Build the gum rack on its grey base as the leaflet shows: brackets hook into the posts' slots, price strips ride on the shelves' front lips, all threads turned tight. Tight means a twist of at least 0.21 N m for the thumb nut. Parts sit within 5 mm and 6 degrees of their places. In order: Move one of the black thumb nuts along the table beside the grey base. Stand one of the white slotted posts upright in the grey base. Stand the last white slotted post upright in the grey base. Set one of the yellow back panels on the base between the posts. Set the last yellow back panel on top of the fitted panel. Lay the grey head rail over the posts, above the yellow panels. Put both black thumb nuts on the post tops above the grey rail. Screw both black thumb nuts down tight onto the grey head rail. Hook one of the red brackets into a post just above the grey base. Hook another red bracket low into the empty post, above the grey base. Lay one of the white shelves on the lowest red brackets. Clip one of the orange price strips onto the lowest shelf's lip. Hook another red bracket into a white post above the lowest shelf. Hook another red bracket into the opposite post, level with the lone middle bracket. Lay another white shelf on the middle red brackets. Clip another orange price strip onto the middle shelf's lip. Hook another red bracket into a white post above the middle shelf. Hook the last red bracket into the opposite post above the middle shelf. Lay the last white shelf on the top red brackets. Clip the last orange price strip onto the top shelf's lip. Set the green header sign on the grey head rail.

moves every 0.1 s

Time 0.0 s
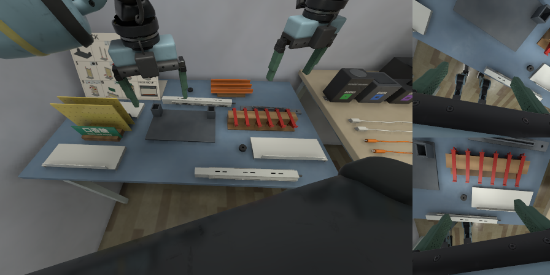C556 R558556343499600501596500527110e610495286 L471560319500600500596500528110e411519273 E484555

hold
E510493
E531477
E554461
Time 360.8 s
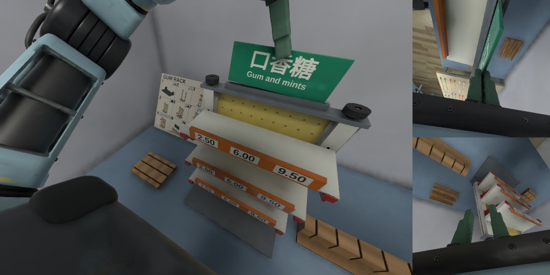C545 R574528250480590538406494465028e629526188 L532517314537590477549502587003e450512321 E529543

L502504499499500498500
L501504500498500498500
L499505500498500497500
L498506500
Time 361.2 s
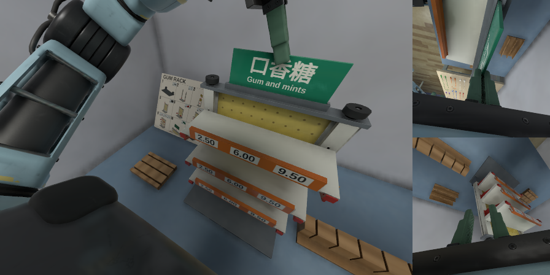C545 R574528250480590538406494465028e629526187 L532519314540588475549502587003e448515322 E529543

L499505501
L499503501500500499500
L499502500
hold
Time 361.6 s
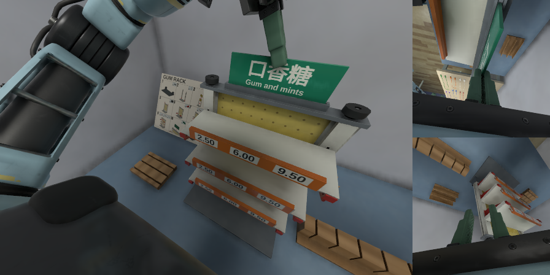C545 R574528250480590538406494465028e629526188 L531520314541588476550501587003e447516323 E529543

hold
L500502501499500500525
hold
L500501500
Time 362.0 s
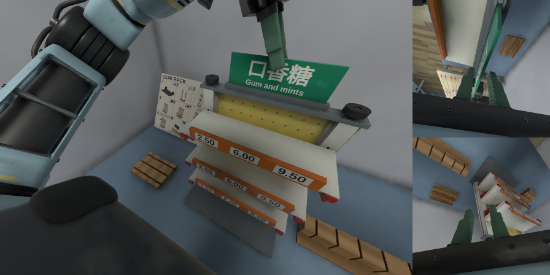C545 R574528250480590538406494465028e629526187 L531520314541588475550502587028e447516323 E529543

hold
L499498500
L495487503
L488476506501500500500
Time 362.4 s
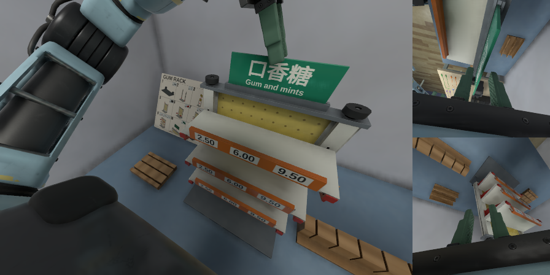C545 R574528250480590538406494465028e629526187 L530517315541588475550502587028e447515323 E529543

L475473503502499502500
L461476499502499503500
L452484495502499503500
L447493493
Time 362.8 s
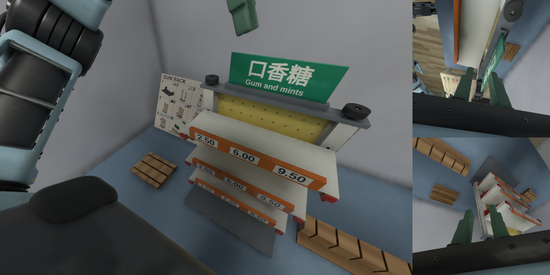C545 R574528250480590538406494465028e629526187 L513508314538590478548501588028e438511322 E529543

L446498490500500500500
L448500489499501498500
L456499491498502498500
L467499493497502498500
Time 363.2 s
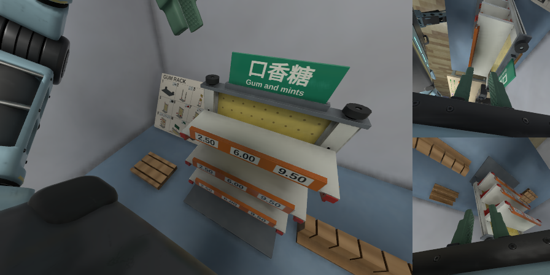C545 R574528250480590538406494465028e629526187 L492507310540588476549501587028e420515322 E529543

L483499496498501499500
L495500498
hold
hold
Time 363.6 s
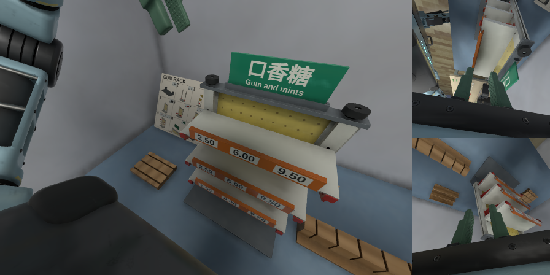C545 R574528250480590538406494465028e629526188 L489507309541588475550501587028e416517321 E529543

hold
hold
hold
hold
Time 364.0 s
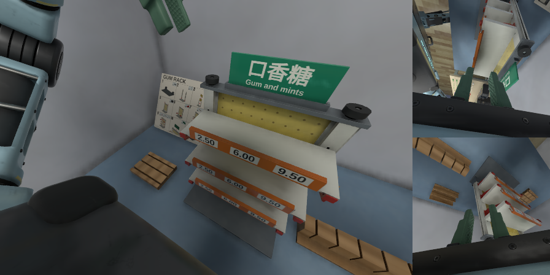C545 R574528250480590538406494465028e629526188 L489507309541588475550501587028e416517321 E529543

hold
hold
